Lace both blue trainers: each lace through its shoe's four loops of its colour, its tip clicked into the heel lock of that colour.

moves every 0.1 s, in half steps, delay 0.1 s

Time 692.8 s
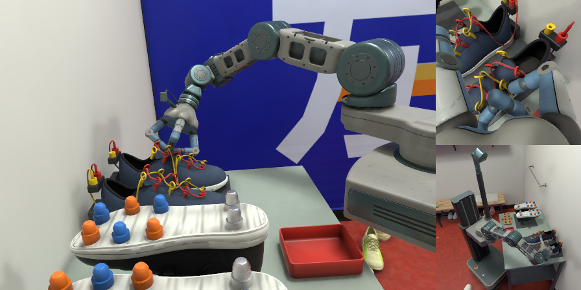C520 R458584462464569437471556578084t500374636i513500628m500477598r488500628e533513480

Ri494500499r506500498
Ri493500498r507500497
Ri493500497r507500496
Ri493500496r507500496
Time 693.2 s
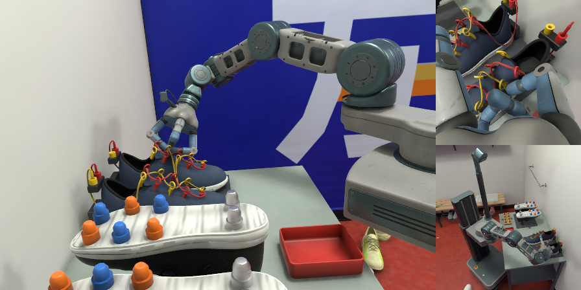C520 R458584463464569437471556578084t500374636i508500629m500477598r492500628e533513480

Ri493500495r507500495
R500502498r507500494
Rr508500494
R502500500
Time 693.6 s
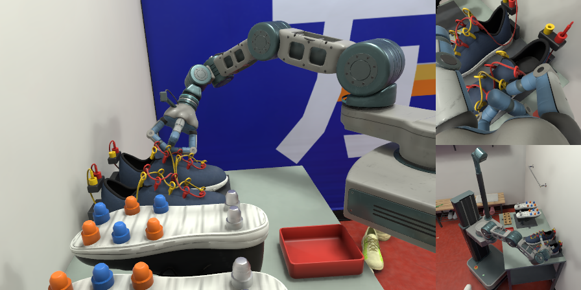C520 R458584463464569437471556578084t500374636i508500629m500477598r493500629e533514480

R502498502
R503496504r508500493
R503494506
R503494510
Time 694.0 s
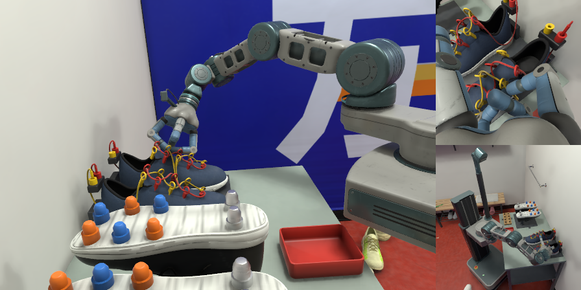C520 R459584463464569437471556578084t500374636i508500629m500477598r494500629e533514480

R502494514
R502494516
R504496515
R503498506
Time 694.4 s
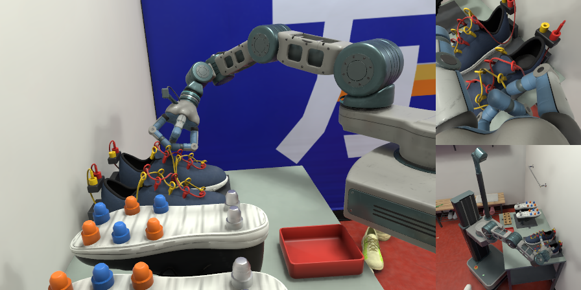C520 R459583466464569437471556578084t500374636i508500629m500477598r494500629e534515481

hold
R500498500
hold
hold
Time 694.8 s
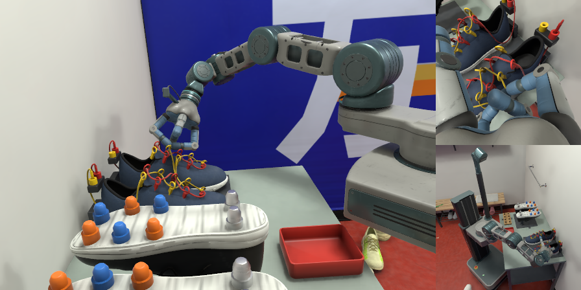C520 R460582467464569437471556578084t500374636i508500629m500477598r494500629e533516482

hold
hold
R502494502506498501500
R503486506512496500500
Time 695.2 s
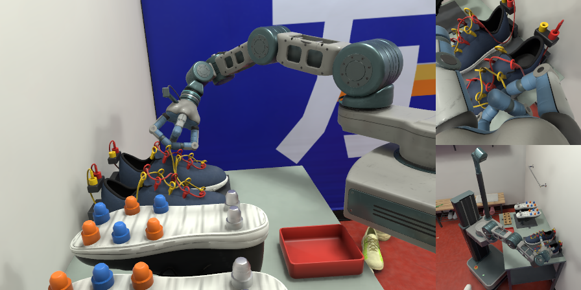C520 R460582467464569437471556578084t500374636i508500629m500477598r494500629e533516482

R511472509520496501500
R515464510528494500500
R527452510534494500500
R535446507536494501500
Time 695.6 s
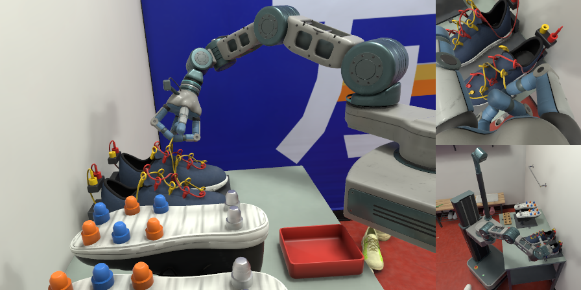C520 R462576469466579448468542585084t500374636i508500629m500477598r494500629e538504479

R544444504538494501500
R548442502538494499500
R546438504538494499500
R543434508540496499500
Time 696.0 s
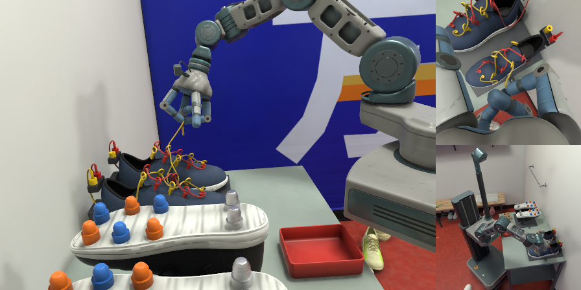C520 R471565471467590470464517592084t500374636i508500629m500477598r494500629e552485469

R541426513542498500500
R536420515545498498500
R532418518547500498500
R532418520546502500500
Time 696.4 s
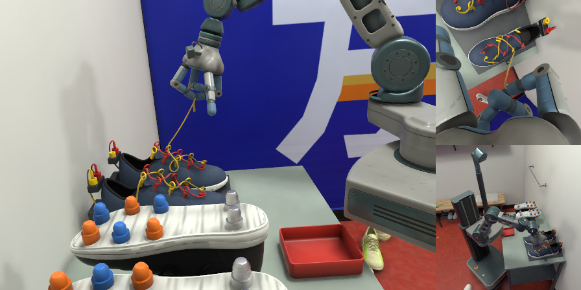C520 R480549475467594498461488591084t500374636i508500629m500477598r494500629e566472456

R530420520542502502500
R528428518536502501500
R520444515526502499500
R517458512514502498500
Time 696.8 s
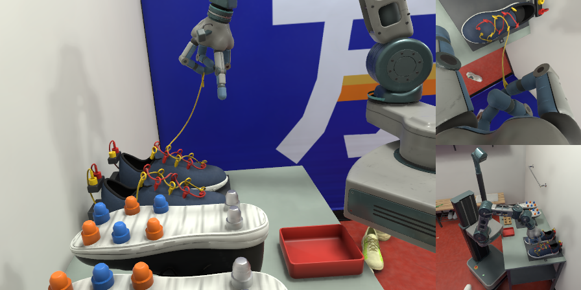C520 R487533480465590525463462585084t500374636i508500629m500477598r494500629e577465446

R513468510506502499500
R513472510
R513474510
R513474510
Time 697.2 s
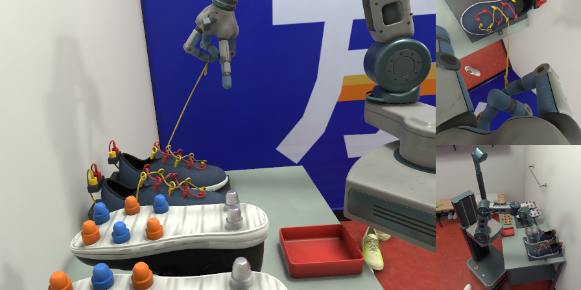C520 R490526482466589529463459583084t500374636i508500629m500477598r494500629e580464445

R511476508
R511478508
R509482505
R505488505
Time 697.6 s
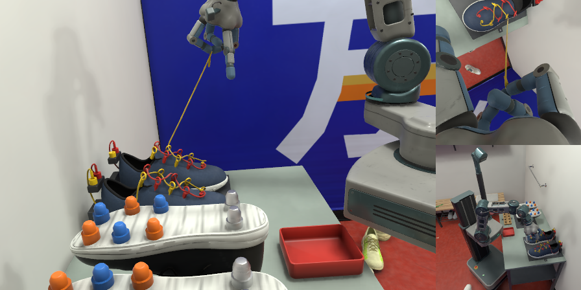C520 R493521484466589529463459583084t500374636i508500629m500477598r494500629e583463445

hold
R500500500
hold
hold
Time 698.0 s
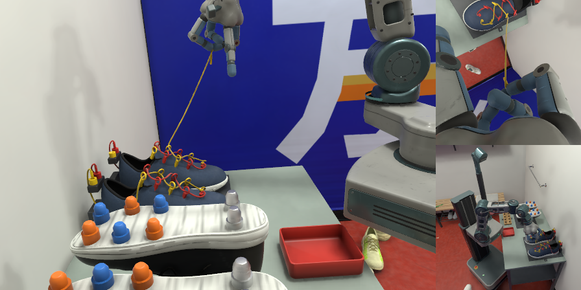C520 R493520484466589529463459583084t500374636i508500629m500477598r494500629e583463444

hold
hold
hold
hold
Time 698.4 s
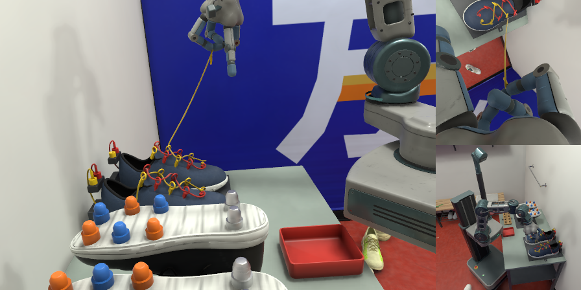C520 R493520484466589529463459583084t500374636i508500629m500477598r494500629e583463444

hold
hold
hold
hold
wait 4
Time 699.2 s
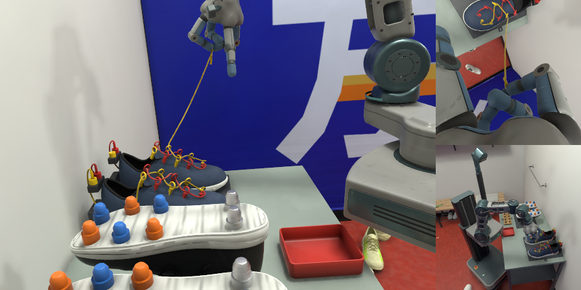C520 R493520484466589529463459583084t500374636i508500629m500477598r494500629e583463444

hold
R502498498
R505496495
R510496487
R514494484
R516492484498500500500
